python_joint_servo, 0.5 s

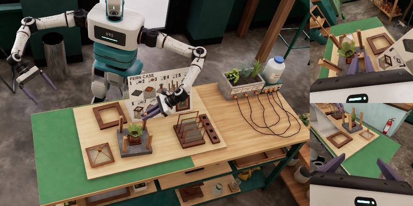R joints 80 59 -83 79 -47 62 -69, 564 -223 200, 20 76 -62, 97 -26 0, 128. L joints 92 88 -105 97 -41 52 -74, 474 351 167, 39 -67 -63, -86 -50 0, 19. Torso joints 402. Base. Camera 1596 608 1600, -65 -12 -75, -30 95 11
right.servo_j([1.400, 1.037, -1.456, 1.374, -0.822, 1.085, -1.212])
right.gripper.move(0.128)
left.servo_j([1.602, 1.529, -1.836, 1.685, -0.723, 0.899, -1.298])
left.gripper.move(0.019)
torso.move(0.402)
base.move(0.000, 0.000, 0.000)

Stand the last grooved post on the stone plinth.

left.servo_j([1.592, 1.527, -1.838, 1.683, -0.717, 0.891, -1.309])
left.gripper.move(0.000)
